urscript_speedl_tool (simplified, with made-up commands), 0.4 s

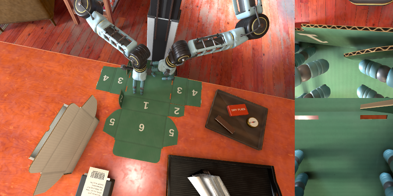R -22 729 398, 0 100 0, 17 0 98, 106, tips 19 -62 132, 19 61 131, -19 61 131, -19 -62 132. L 72 714 430, -34 94 5, 93 34 -16, 32, tips 19 24 109, 19 -24 109, -19 -24 109, -19 24 109. Base. Camera 744, 2 92 39, 100 -2 0

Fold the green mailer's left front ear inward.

right: speedl(in_tool([0.000, 0.001, 0.000, 0.00, 0.00, 0.00]), a=5)
right: rq_move(57)
right: set_thumb([0.000, 0.007, -0.002])
right: set_index([0.000, -0.005, 0.000])
right: set_middle([0.000, -0.004, 0.001])
right: set_ring([0.000, 0.010, -0.002])
left: speedl(in_tool([-0.107, 0.106, -0.044, -0.21, -0.08, -0.23]), a=5)
left: rq_move(181)
left: set_thumb([0.000, 0.000, 0.000])
left: set_index([0.000, 0.000, 0.000])
left: set_middle([0.000, 0.000, 0.000])
left: set_ring([0.000, 0.000, 0.000])
set_base([0.000, 0.000, 0.000])
